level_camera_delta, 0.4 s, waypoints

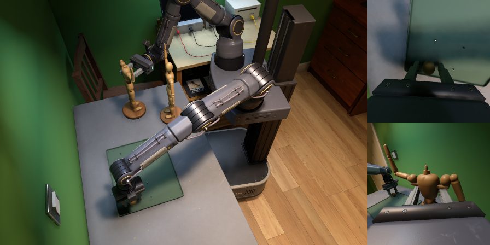R -261 842 981, -63 -2 -78, -78 1 63, 47. L -210 1060 480, 0 100 0, 89 0 46, 50. Base. Camera 1088, 0 77 64, 100 1 0

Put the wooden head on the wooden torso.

R500501500500500500490 L500500500500501500460 B500500500
